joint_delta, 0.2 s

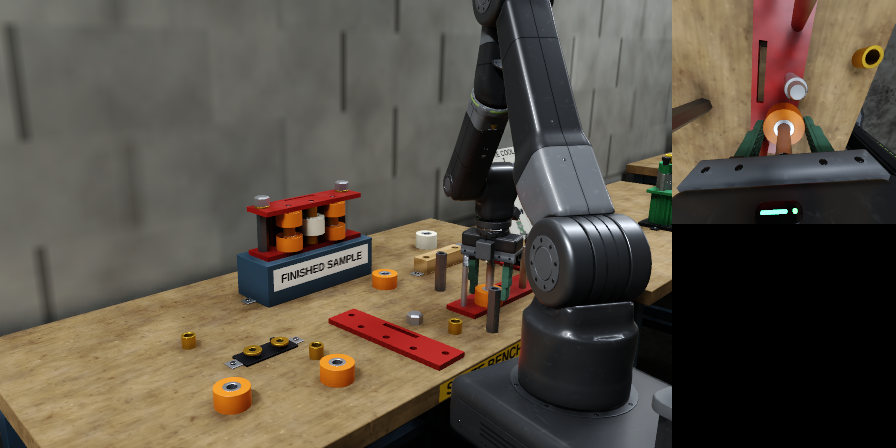R joints 18 43 105 -1 32 47, 428 -189 37, 0 -1 -100, -91 -42 0, 55. Torso joints 510. Base. Camera -455 660 504, 84 -47 -26, -49 -87 -1

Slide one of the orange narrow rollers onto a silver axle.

R500500499501502499512
